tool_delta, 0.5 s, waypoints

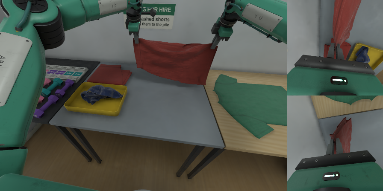R 381 244 656, 4 94 34, -12 35 -93, 8. L -39 235 713, 5 93 35, -12 36 -93, 7. Base. Head 9 43. Camera 1343, 0 69 73, 100 0 0

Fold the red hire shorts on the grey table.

R501548524508500500501 L499551524508500500501 B500500500
